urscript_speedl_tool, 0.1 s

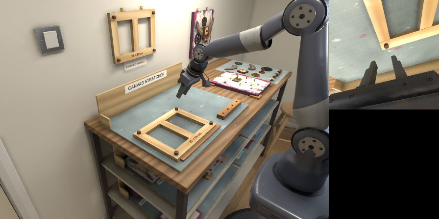R 81 419 864, -33 91 25, -64 -1 -77, 37. Base. Camera 535, 0 50 86, 100 -1 0

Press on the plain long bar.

speedl(in_tool([0.020, -0.053, -0.102, 0.00, 0.00, 0.00]), a=5)
rq_move(88)
set_base([0.000, 0.000, 0.00])
